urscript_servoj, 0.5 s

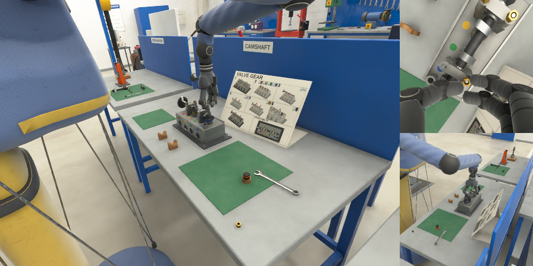R joints 81 23 -100 106 -79 -12 154, 654 -4 151, 0 0 -100, 94 34 0, 3, tips 0 -16 159, 15 15 162, -15 5 157. Torso joints 880. Camera -11 -726 539, 56 68 -47, 74 -67 -10
servoj([1.4219, 0.3930, -1.7512, 1.8518, -1.3806, -0.2021, 2.6815])
rq_move(250)
set_thumb([0.000, -0.016, 0.159])
set_index([0.015, 0.015, 0.162])
set_middle([-0.015, 0.005, 0.157])
set_torso([0.880])

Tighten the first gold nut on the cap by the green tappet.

servoj([1.4196, 0.3909, -1.7492, 1.8547, -1.3877, -0.2115, 2.7327])
rq_move(237)
set_thumb([0.000, -0.018, 0.159])
set_index([0.015, 0.017, 0.161])
set_middle([-0.015, 0.014, 0.159])
